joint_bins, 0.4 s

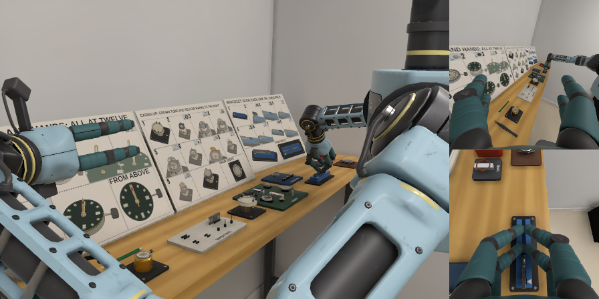R joints 108 111 -116 88 -132 80 2, 236 -757 50, -17 -55 -82, -96 29 0, 0, tips 19 -7 131, 19 6 131, -19 8 131, -19 -10 131. L joints 34 41 -6 90 -55 83 -137, 507 192 280, 10 -99 -7, -97 -11 22, 112, tips 19 66 131, 19 -66 131, -19 -66 131, -19 66 131. Torso joints 711. Base. Camera 152 664 397, 29 -93 -21, -95 -30 1

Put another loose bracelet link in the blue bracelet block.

128 129 129 128 129 127 127 0 128 128 128 128 128 128 128 128 128 128 128 128 128 128 128 128 128 128 128 255 128 128 128 128 128 128 128 128 128 128 128 128 128 128 128 128
